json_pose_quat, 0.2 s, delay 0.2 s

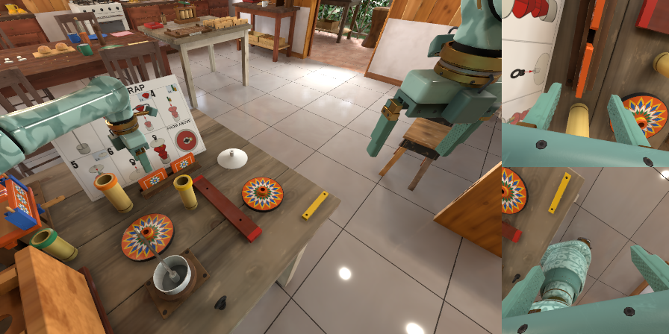R 432 -269 329, 1 -1 -100, 0 -100 1, 110. L 609 328 125, -2 1 -100, -72 -70 0, 60. Base. Head 0 45. Camera 167 0 549, 71 0 -71, 0 -100 0
{"right": {"position": [0.432, -0.269, 0.329], "rotation": [0.003, 1.000, 0.001, 0.005], "gripper": 0.110}, "left": {"position": [0.609, 0.328, 0.125], "rotation": [0.003, -0.921, 0.389, 0.010], "gripper": 0.060}, "base": [0.000, 0.000, 0.000], "head": [0.001, 0.786]}

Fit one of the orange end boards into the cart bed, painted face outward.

{"right": {"position": [0.432, -0.268, 0.329]}, "left": {"position": [0.608, 0.329, 0.099], "rotation": [0.004, -0.922, 0.388, 0.006]}}
